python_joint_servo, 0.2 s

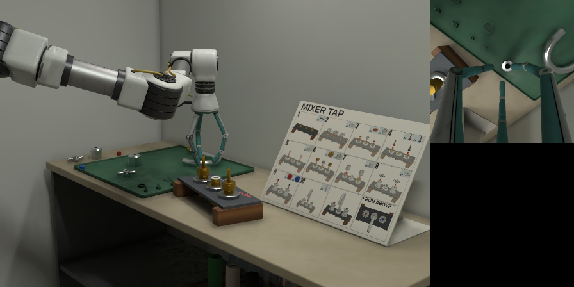R joints 54 60 -46 87 72 -99 38, 574 -508 68, -1 1 -100, 94 -33 -1, 46, tips 0 -29 199, 25 14 199, -25 15 200. Torso joints 365. Base. Camera -1182 -1190 571, 91 34 -24, 35 -94 1
arm.servo_j([0.935, 1.051, -0.799, 1.524, 1.251, -1.729, 0.664])
arm.gripper.move(0.046)
arm.move_thumb(0.000, -0.029, 0.199)
arm.move_index(0.025, 0.014, 0.199)
arm.move_middle(-0.025, 0.015, 0.200)
torso.move(0.365)
base.move(0.000, 0.000, 0.000)

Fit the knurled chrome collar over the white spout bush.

arm.servo_j([0.951, 1.008, -0.824, 1.475, 1.220, -1.708, 0.558])
arm.gripper.move(0.045)
